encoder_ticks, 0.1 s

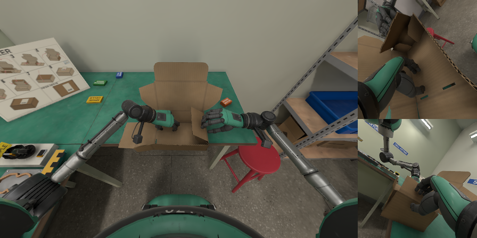R joints 10 40 -14 97 126 -73 -88, 399 -119 891, 3 76 -64, 3 64 76, 36, tips 15 21 124, 21 74 125, 4 71 124, -12 73 122, -28 75 109. L joints 26 32 -36 110 56 -68 -52, 446 55 820, 28 0 -96, -5 100 -1, 44, tips 15 -17 124, 24 -76 126, 6 -76 125, -10 -40 66, -22 -39 60. Torso joints 262. Base. Head 0 46. Camera 122 0 1309, 62 0 -79, 0 -100 0
2164,2503,1888,3150,3486,1223,1048,36,15,21,124,21,74,125,4,71,124,-12,73,122,-28,75,109,2344,2416,1640,3297,2689,1278,1459,44,15,-17,124,24,-76,126,6,-76,125,-10,-40,66,-22,-39,60,262,0,0,2048,2048,2571

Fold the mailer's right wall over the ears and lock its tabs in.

2190,2540,1852,3197,3402,1272,1116,37,15,21,124,21,72,125,4,74,126,-12,73,122,-28,76,109,2346,2409,1627,3281,2670,1278,1460,51,15,-17,124,26,-89,127,6,-76,125,-10,-40,67,-21,-39,60,261,0,0,2048,2048,2571
